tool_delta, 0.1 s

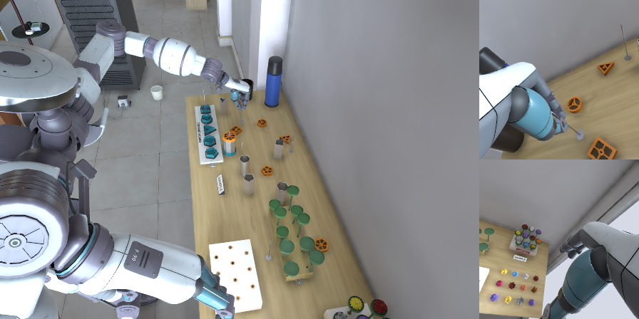R -93 485 177, 0 100 0, 99 0 -12, 119, tips 21 -14 152, 30 130 154, 6 130 155. L 17 951 1278, 10 99 3, -95 10 -31, 0, tips 21 -46 154, 25 -65 155, 9 -54 84. Base. Camera 1931, 0 72 69, 100 0 0

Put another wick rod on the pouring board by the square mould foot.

R500499500t500500500i500500500 L488519484500500500500t501494499i501506498m500499499 B500500500
